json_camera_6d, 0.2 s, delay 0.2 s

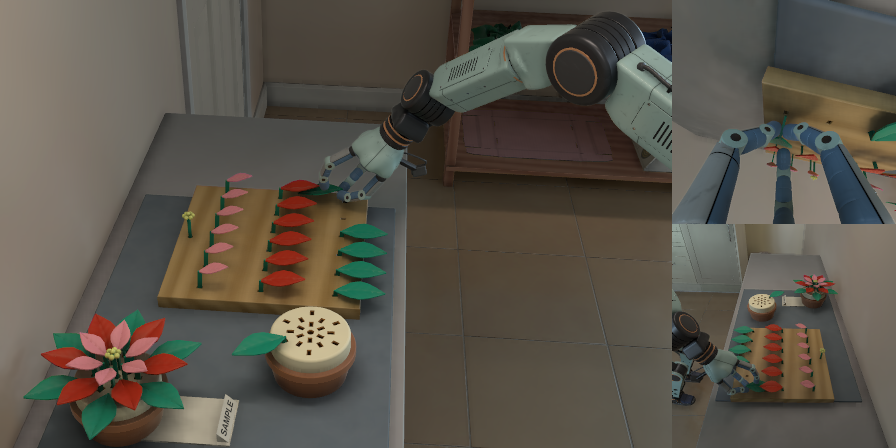R 10 -61 1648, -58 59 56, -35 44 -83, 17, tips 0 -12 147, 5 3 146, -28 16 147. Base. Camera 976, 2 -81 -59
{"arm": {"position": [0.010, -0.061, 1.648], "rotation": [0.732, 0.679, 0.048, -0.353, 0.439, -0.826], "gripper": 0.017, "thumb": [0.000, -0.012, 0.147], "index": [0.005, 0.003, 0.146], "middle": [-0.028, 0.016, 0.147]}, "base": [0.000, 0.000, 0.000]}

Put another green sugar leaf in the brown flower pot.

{"arm": {"position": [0.011, -0.060, 1.649], "rotation": [0.737, 0.673, 0.059, -0.342, 0.446, -0.827], "gripper": 0.013, "thumb": [0.000, -0.010, 0.147], "index": [0.002, 0.000, 0.144], "middle": [-0.028, 0.015, 0.147]}, "base": [0.000, 0.000, 0.000]}
